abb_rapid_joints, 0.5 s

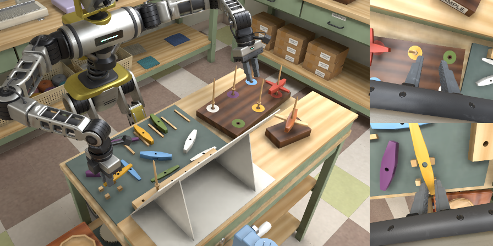R joints 91 46 -96 81 -89 85 -65, 520 -274 79, 0 0 -100, 99 16 0, 14. L joints 115 67 -106 98 -92 75 34, 517 364 206, 41 1 -91, 5 -100 1, 30. Torso joints 378. Base. Camera 1229 -530 964, -58 46 -67, 62 78 0
T_ROB_R: MoveAbsJ [90.6,45.7,-95.6,80.6,-89.0,84.9,-64.5], vmax, fine, tool0;
T_ROB_R: g_MoveTo 13.5;
T_ROB_L: MoveAbsJ [114.8,66.7,-105.8,97.7,-92.5,75.2,33.9], vmax, fine, tool0;
T_ROB_L: g_MoveTo 30.2;
Set_torso [378.5];
Set_base [0.0,0.0,0.0];

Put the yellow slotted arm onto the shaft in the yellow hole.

T_ROB_R: MoveAbsJ [93.1,60.4,-94.4,111.6,-89.3,87.7,-34.8], vmax, fine, tool0;
T_ROB_R: g_MoveTo 0.0;
T_ROB_L: MoveAbsJ [113.2,58.8,-106.7,114.7,-98.8,75.2,59.6], vmax, fine, tool0;
